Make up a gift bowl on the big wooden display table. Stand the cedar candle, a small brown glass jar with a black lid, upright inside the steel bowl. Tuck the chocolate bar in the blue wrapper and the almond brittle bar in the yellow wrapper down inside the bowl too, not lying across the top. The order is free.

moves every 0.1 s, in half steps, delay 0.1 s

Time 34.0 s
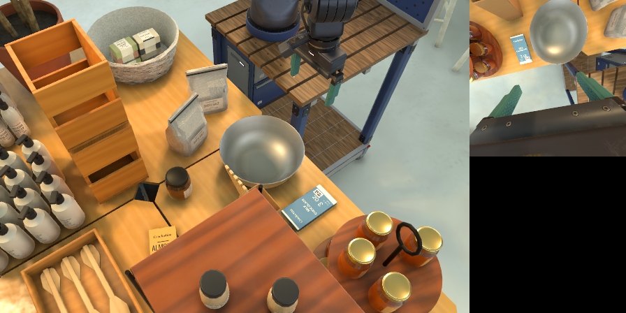C555 R546667414500600500442500581110e538545522

hold
R485508497
R463522490
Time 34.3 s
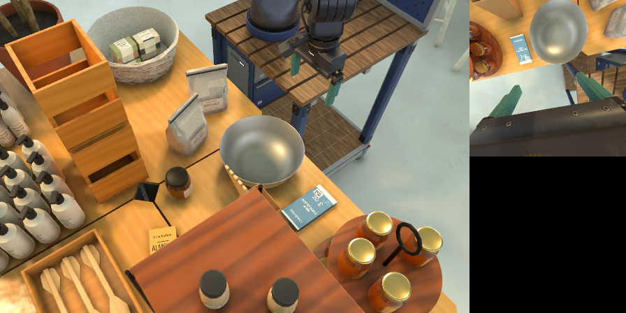C555 R546667414500600500442500581110e538545522

R433538483
R409552478
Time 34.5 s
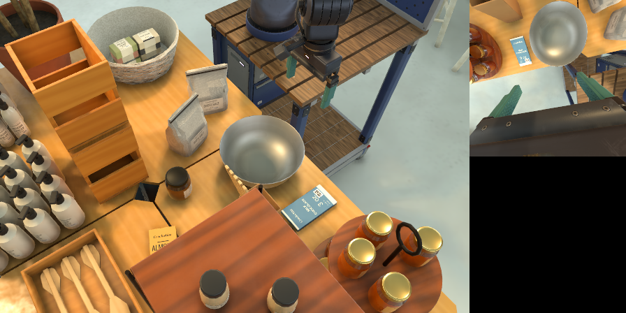C555 R541670413500600500442500581110e537546519

R392560475
R384566472
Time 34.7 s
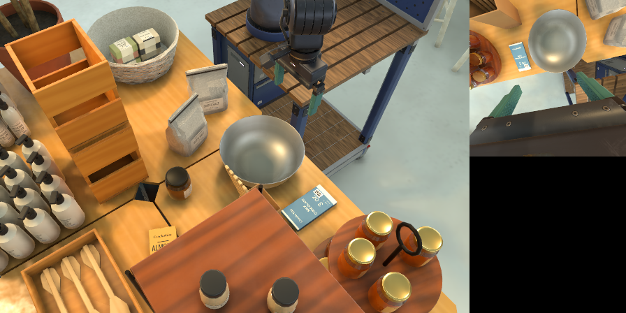C555 R532675411500600500442500581110e535547515

R381566472
R381566470
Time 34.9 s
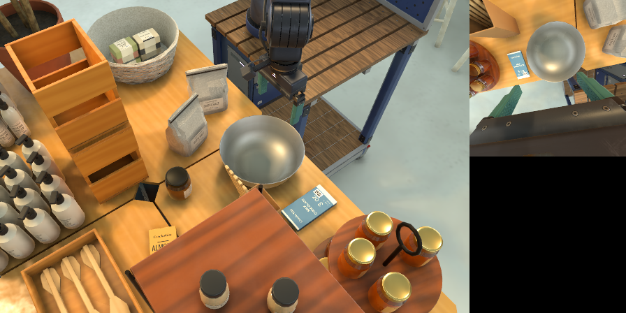C555 R522681408500600500442500581110e532549509

R380566471
R381566470
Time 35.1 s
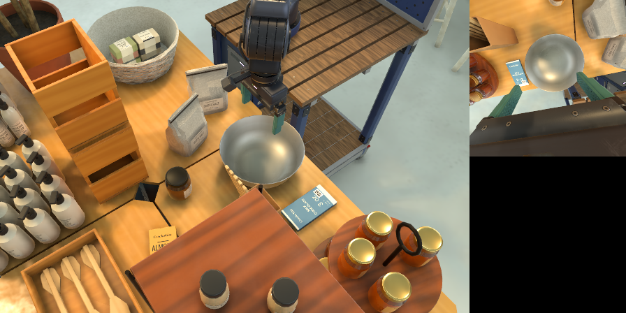C555 R512686405500600500442500581110e528552504

R381568472
R382568471
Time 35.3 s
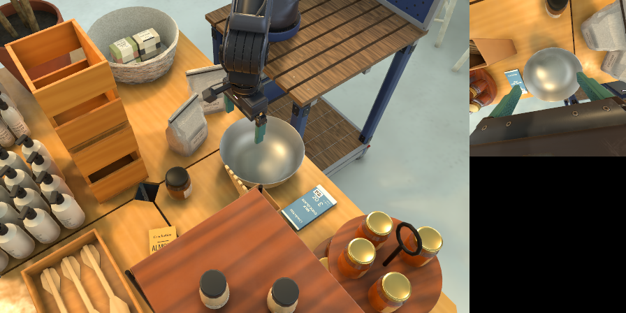C555 R502692403500600500442500581110e524555498

R382570471
R384570472
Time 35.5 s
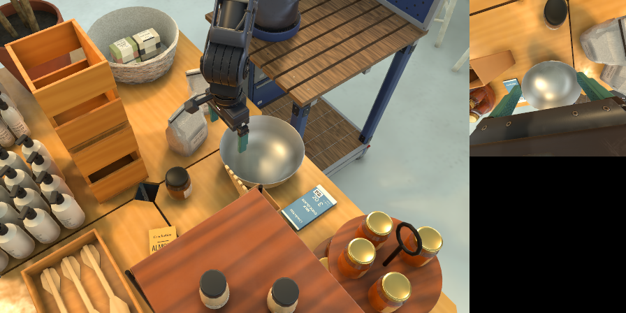C555 R492698400500600500442500581110e519558492

R384572472
R386574473
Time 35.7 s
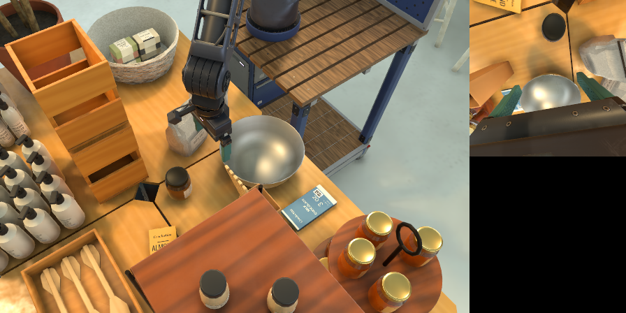C555 R482704398500600500442500581110e514563486

R390576474
R401576477
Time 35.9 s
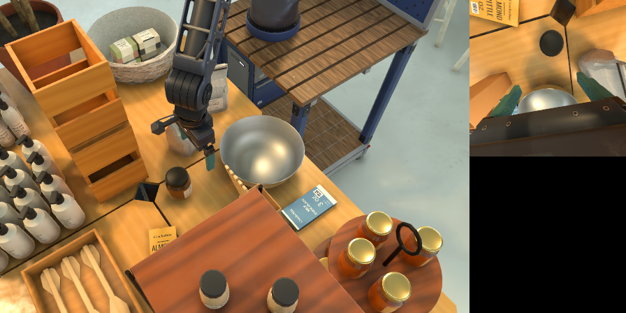C555 R472711396500600500442500581110e508567481

R420570481
R445560487
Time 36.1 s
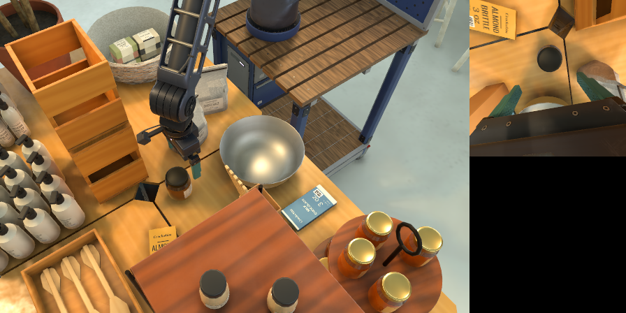C555 R464717394500600500442500581110e503572476

R470542493
hold
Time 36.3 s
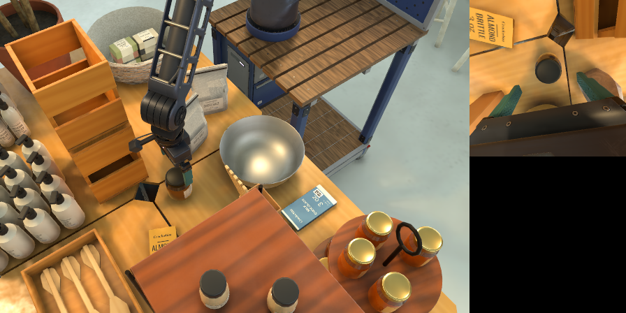C555 R461721393500600500442500581110e501574474

R496508499
hold
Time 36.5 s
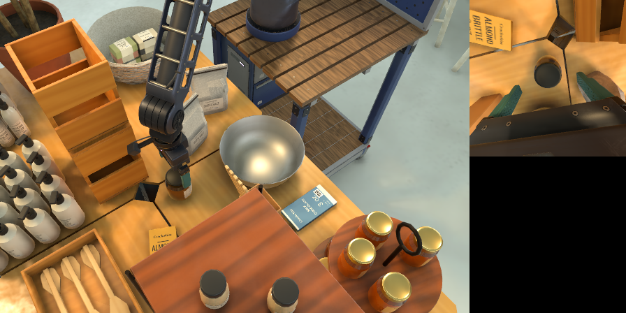C555 R460723393500600500442500581110e500576473

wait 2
R502530501
R502562501
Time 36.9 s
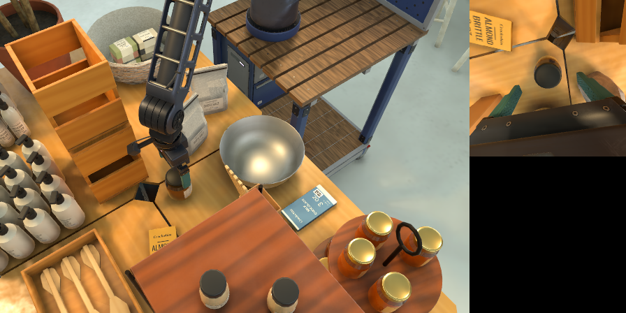C555 R460723393500600500442500581110e500576473

R502588501
R502590501
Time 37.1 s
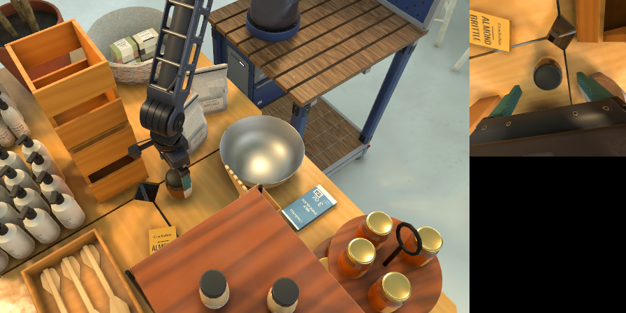C555 R461729393500600500442500581110e498580469

R500576500
R500560500
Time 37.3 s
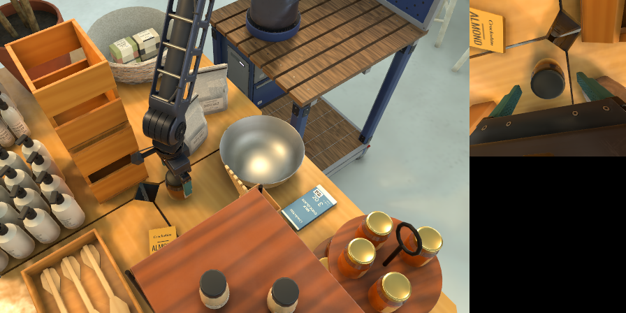C555 R461735393500600500442500581110e497582467

R500536500
hold
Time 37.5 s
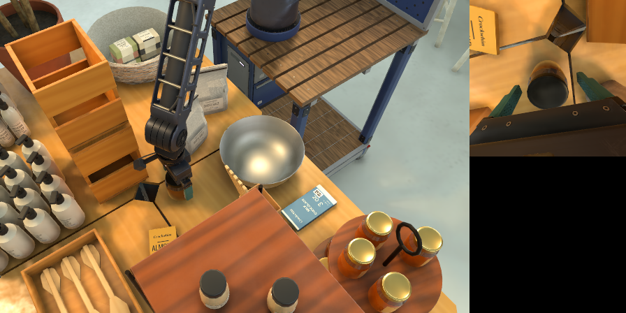C555 R461741393500600500442500581110e496586464

hold
R500500500500500500460
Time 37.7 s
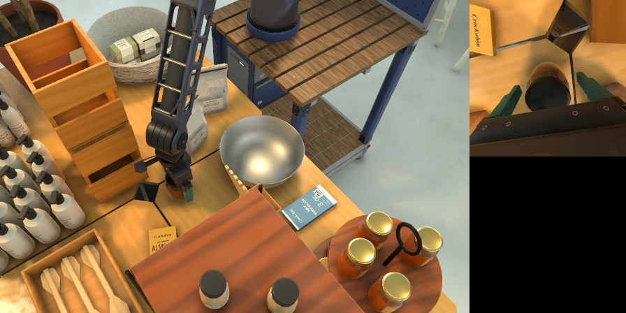C555 R461743393500600500442500581110e496586464

R500500500500500500460
R500500500500500500460
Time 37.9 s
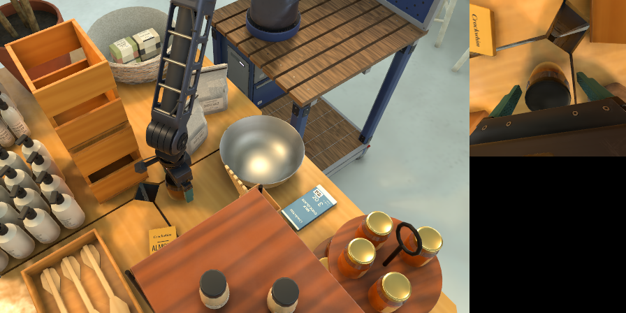C555 R461743393500600500442500581110e496586464

R500500500500500500460
R500498500500500500460
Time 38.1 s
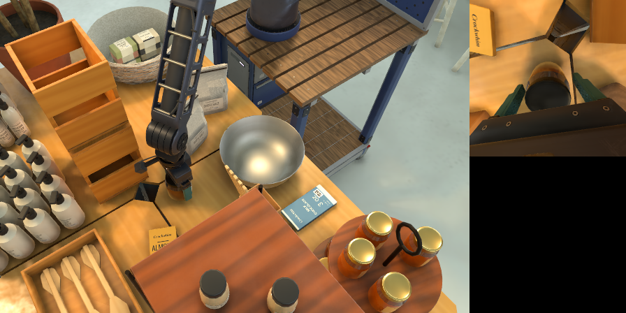C555 R460743393500600500442500581074e495586463

R500498500500500500460
R500498500500500500490
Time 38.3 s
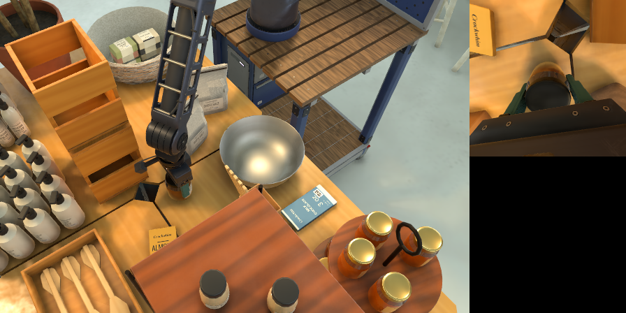C555 R460743393500600500442500581070e495586464

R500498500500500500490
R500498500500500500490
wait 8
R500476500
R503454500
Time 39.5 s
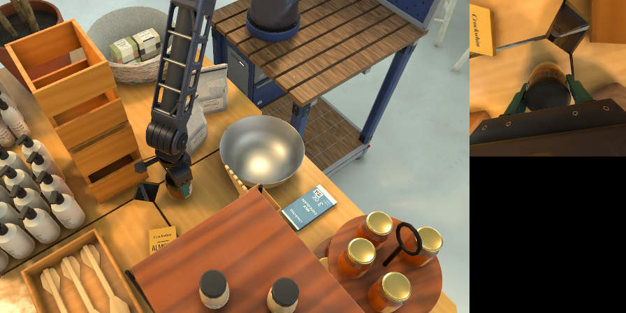C555 R460742393500600500442500581070e496586464

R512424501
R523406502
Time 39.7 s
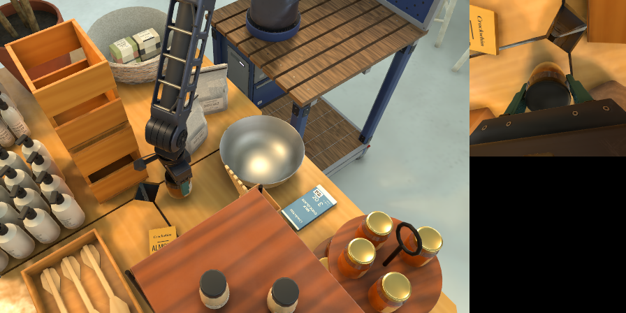C555 R461737393500600500442500581071e497583466

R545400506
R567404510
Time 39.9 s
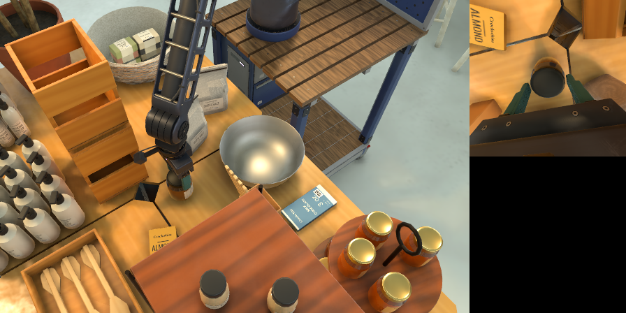C555 R464728393500600500442500581072e501578471

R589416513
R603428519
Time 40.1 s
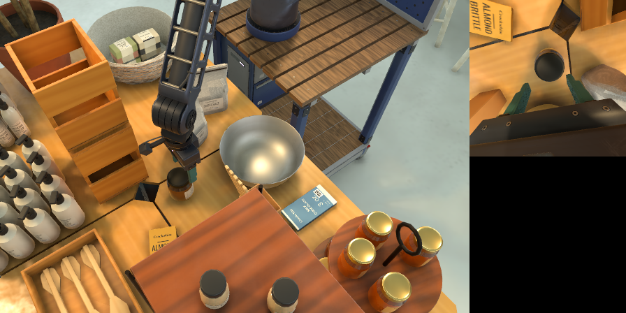C555 R471720394500600500442500581071e506572475

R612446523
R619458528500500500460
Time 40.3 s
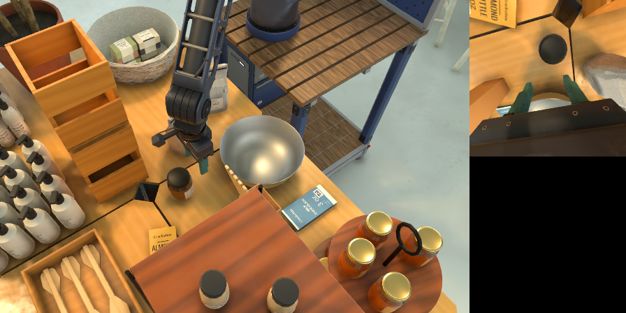C555 R480715396500600500442500581060e512568479

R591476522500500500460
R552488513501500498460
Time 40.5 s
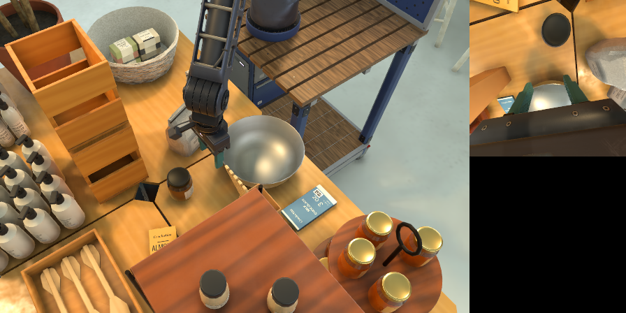C555 R488713398500600500442500581060e514566481

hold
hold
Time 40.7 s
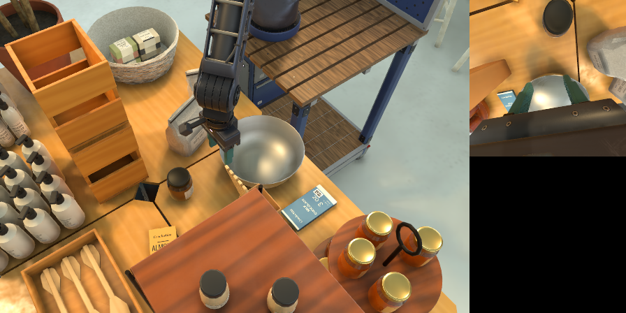C555 R492712399500600500442500581039e517564483

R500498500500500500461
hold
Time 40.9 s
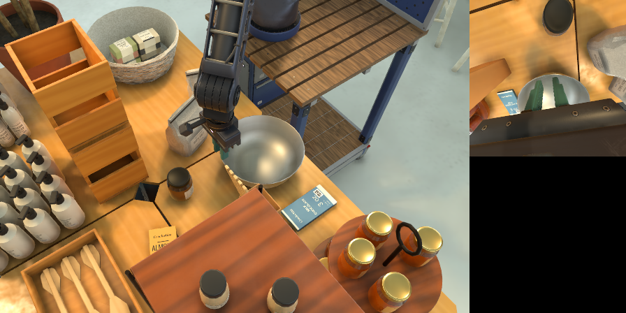C555 R492712399500600500442500581020e517564483

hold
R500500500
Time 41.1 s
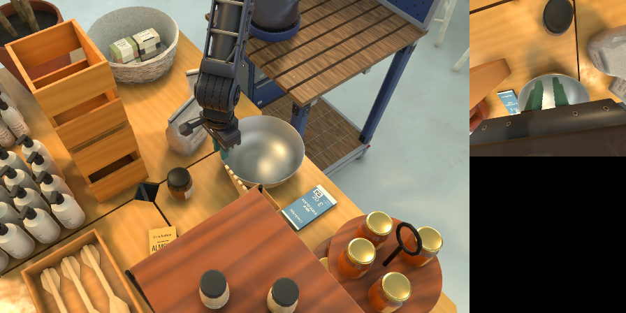C555 R492712399500600500442500581020e517564483

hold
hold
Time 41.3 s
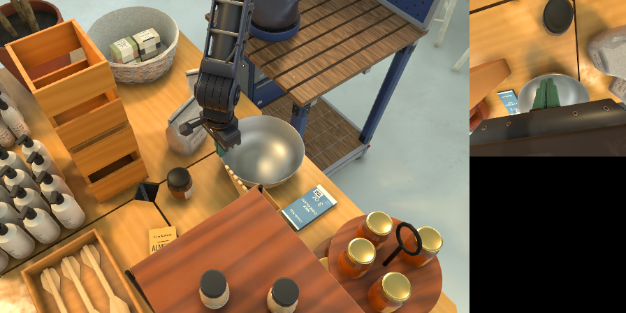C555 R492712399500600500442500581000e517564483

R479502495500500500540
R455506490500500500540
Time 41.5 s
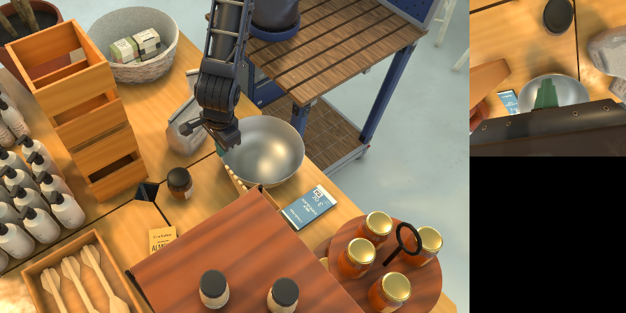C555 R491712399500600500442500581000e517564483

R427510484500500500540
R414512479500500500540
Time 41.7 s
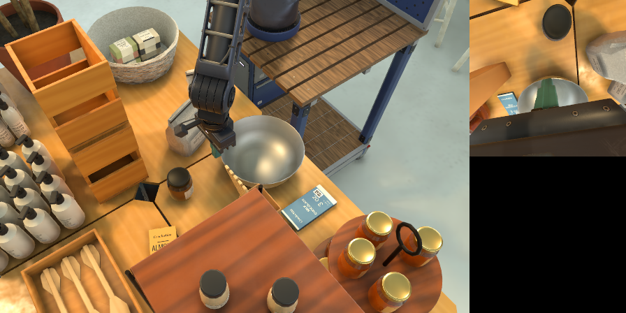C555 R486713397500600500442500581002e514565481

R401514477500500500540
R397520474500500500540
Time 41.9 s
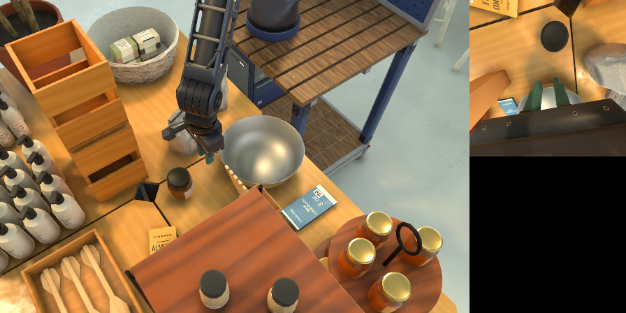C555 R478714395500600500442500581042e510568479

R404528479500500500540
R420536481499500502540
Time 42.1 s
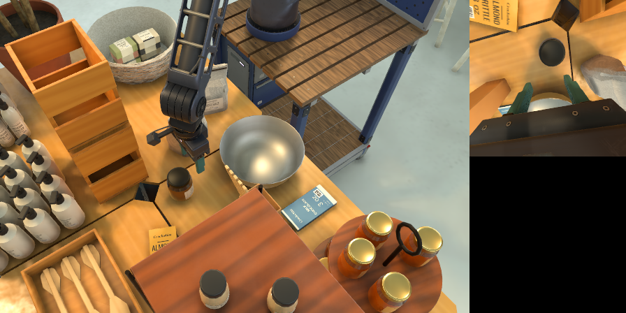C555 R469716393500600500442500581082e505571477

R447540488499500502529
R470538493
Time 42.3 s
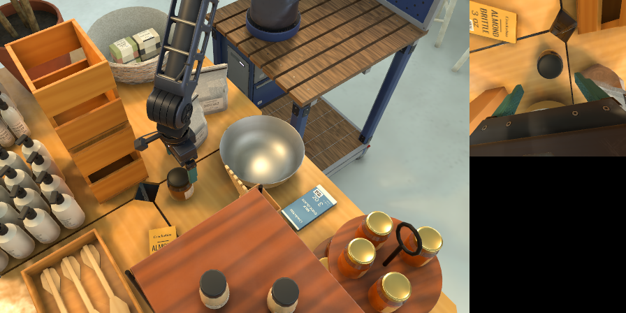C555 R463719392500600500442500581110e502574474

R488524496
R496512499
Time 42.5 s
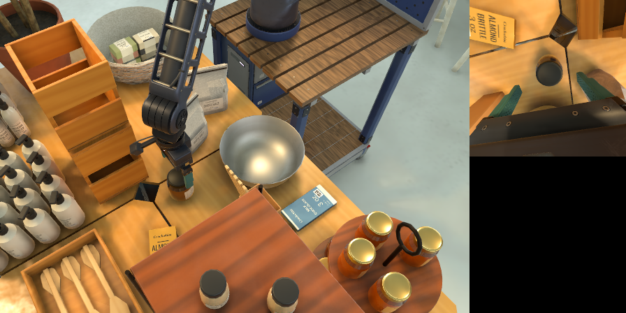C555 R462722392500600500442500581110e501575473

hold
hold
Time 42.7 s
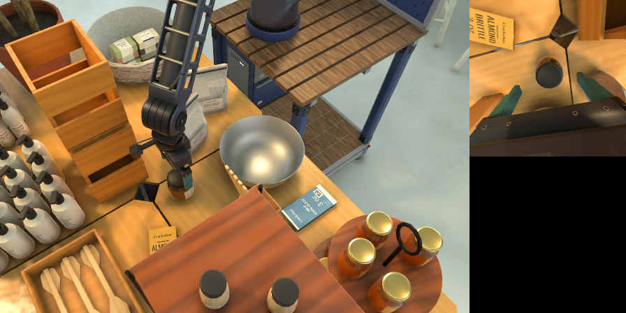C555 R462722392500600500442500581110e501576472

hold
R500532503
R500562507
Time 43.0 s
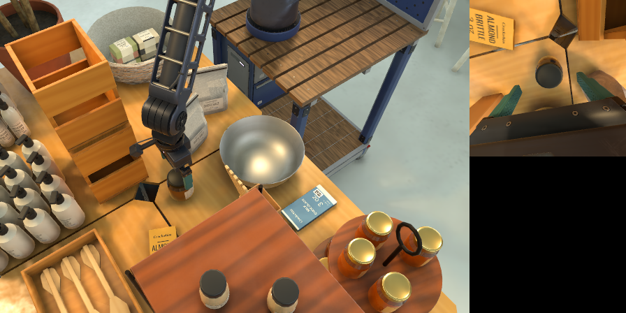C555 R462723392500600500442500581110e501576472

R500588507
R499588504
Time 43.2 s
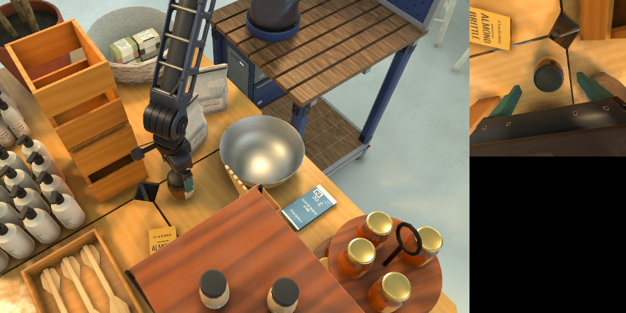C555 R462731392500600500442500581110e499580469

R500576500
R500560500
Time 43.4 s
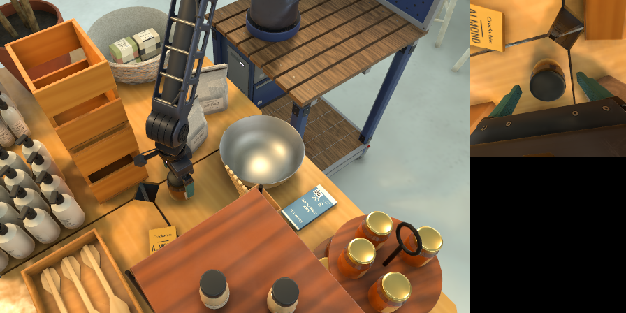C555 R462738392500600500442500581110e497584465

R500536500
hold
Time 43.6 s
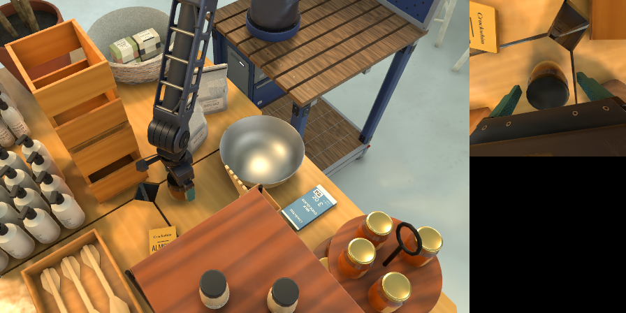C555 R462742392500600500442500581110e496586464

hold
R502500501500500500460
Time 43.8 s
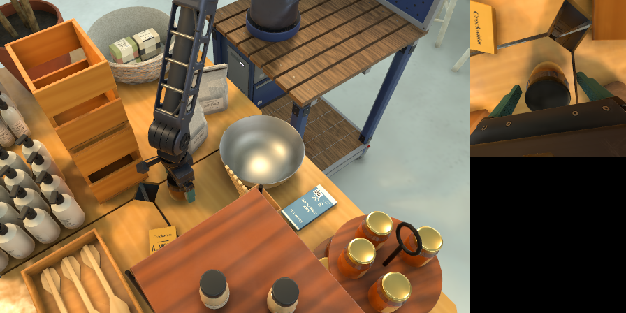C555 R462742392500600500442500581110e496586463

R502500501500500500460
R500500500500500500460
R500500500
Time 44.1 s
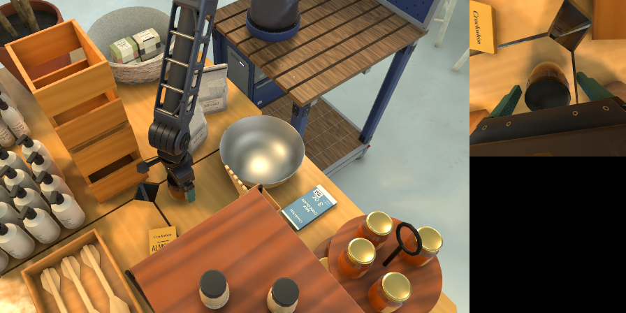C555 R462743393500600500442500581102e496586463

R500500500500500500460
R500500500500500500460
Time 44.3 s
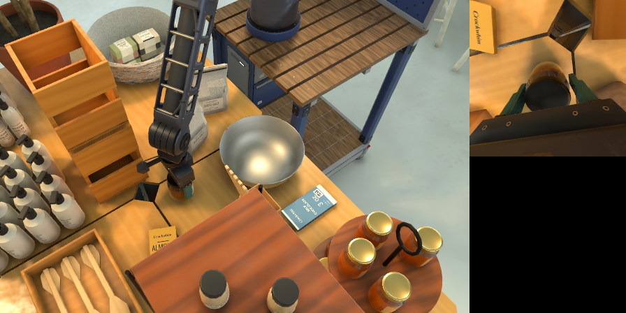C555 R462743392500600500442500581070e496586463

R500500500500500500490
R500500500500500500490
R500500500500500500490
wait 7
R500502500
hold
hold
R500482500
R502458501
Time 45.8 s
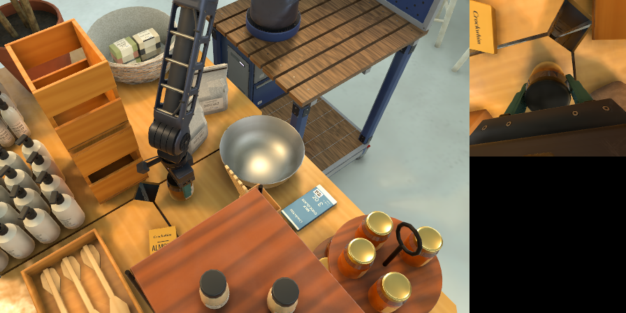C555 R462743392500600500442500581070e496586463

R508428503
R519406504
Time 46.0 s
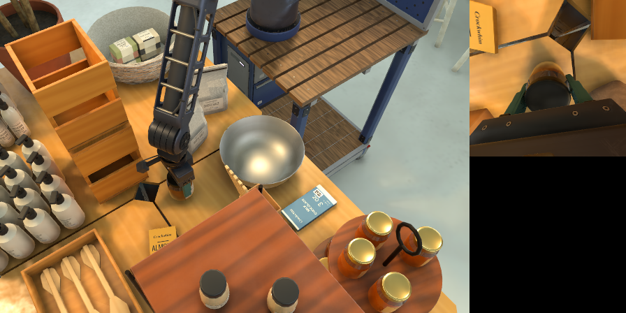C555 R462739393500600500442500581070e498583466

R540396510
R562396513
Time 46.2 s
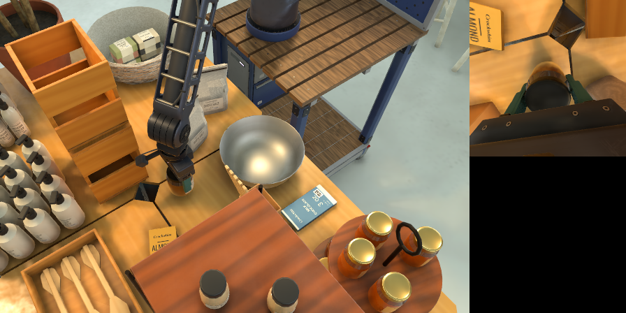C555 R464731393500600500442500581070e501578470

R585410520
R601426522
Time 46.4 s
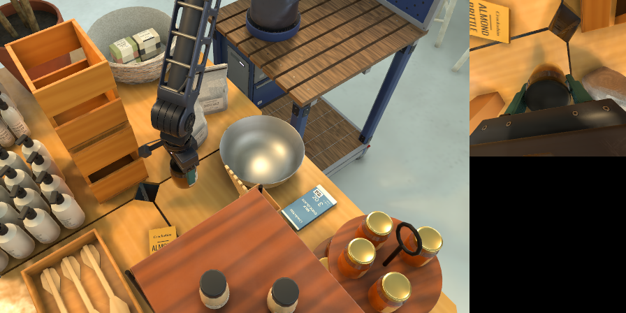C555 R469722394500600500442500581070e506572475

R611442524
R617454526
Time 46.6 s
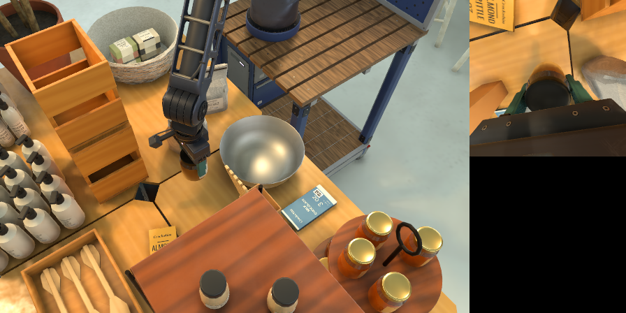C555 R478716396500600500442500581070e512567479

R621468527
R625478529
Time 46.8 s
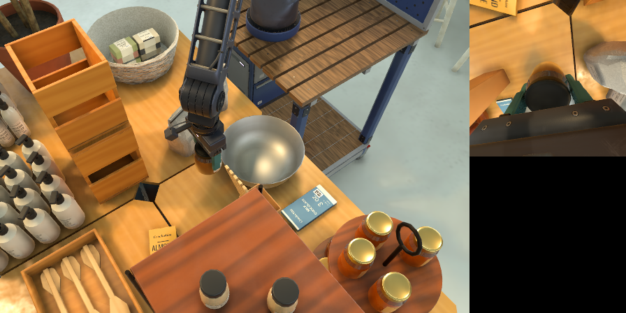C555 R488713399500600500442500581070e517564483

R625490529
R624496531
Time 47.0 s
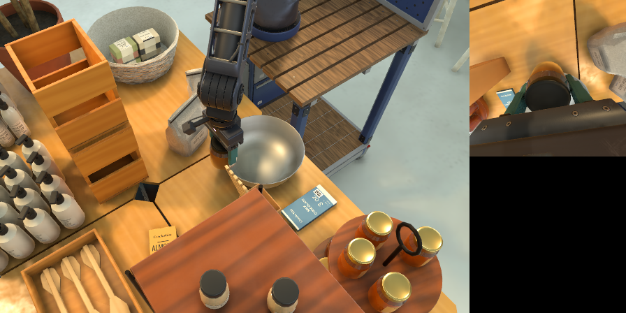C555 R499711401500600500442500581070e522561486

R615506532
R604510531
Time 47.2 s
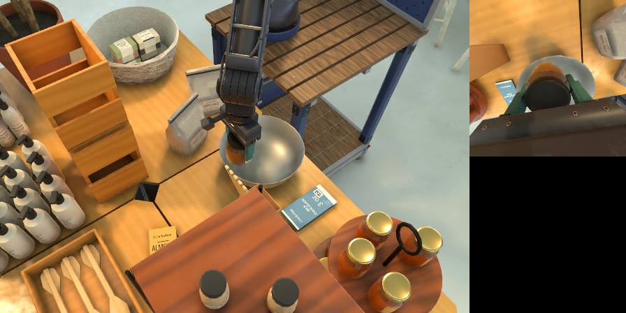C555 R509712404500600500442500581070e527560487

R581516525
R557518517
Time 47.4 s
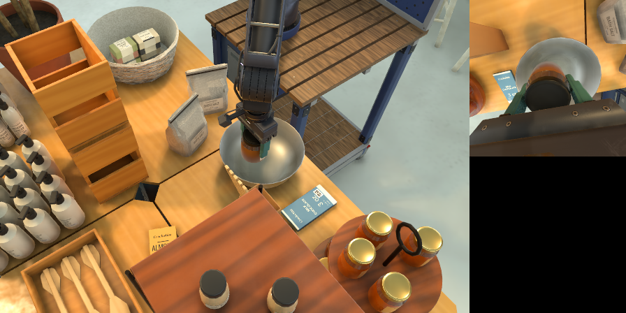C555 R518713407500600500442500581070e530559488

R533512509
R514506505
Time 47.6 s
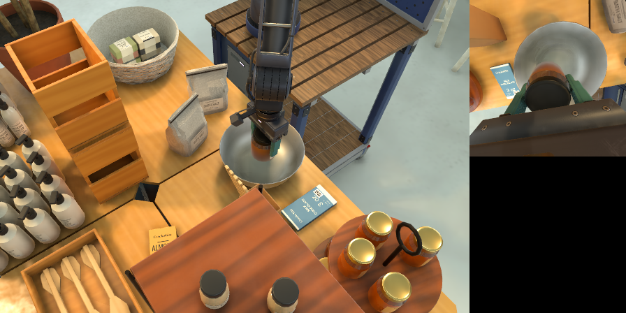C555 R523714408500600500442500581070e532559488

hold
hold
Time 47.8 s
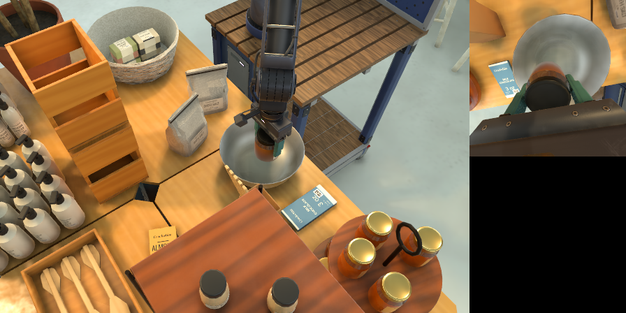C555 R524715408500600500442500581070e532559488

hold
R500522500
